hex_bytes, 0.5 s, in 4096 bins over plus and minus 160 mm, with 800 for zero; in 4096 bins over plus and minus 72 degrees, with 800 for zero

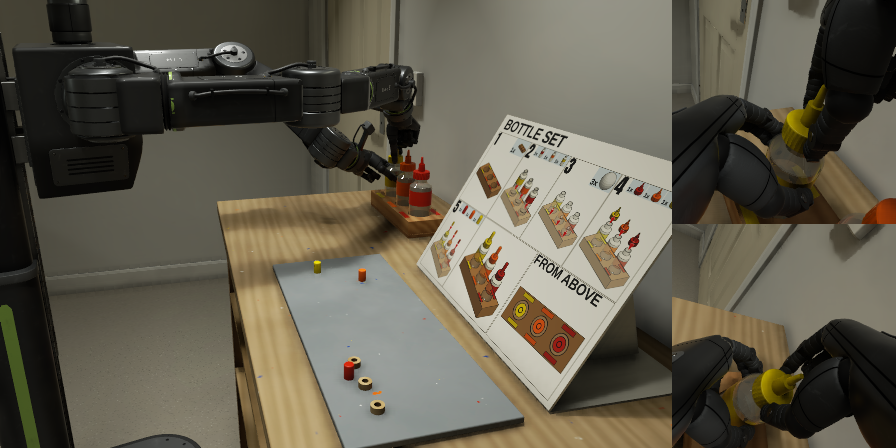R 138 280 1270, 0 100 1, 37 -1 93, 15, tips 11 21 104, 13 58 105, 6 38 53, -8 36 47, -19 35 43. L 133 325 1271, 82 57 4, 5 -1 -100, 40, tips 13 -13 104, 20 -66 105, 6 -67 105, -8 -34 55, -17 -33 50. Base. Camera 406, 0 33 94, 100 0 0

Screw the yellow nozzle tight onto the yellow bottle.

80F7FA8118047F8DF0FFD8008008008008008008008008008008008008008008007E8805813800800800B4E81A70976E7F889B7C77F688C7C88018027E08087FE7E1800800800
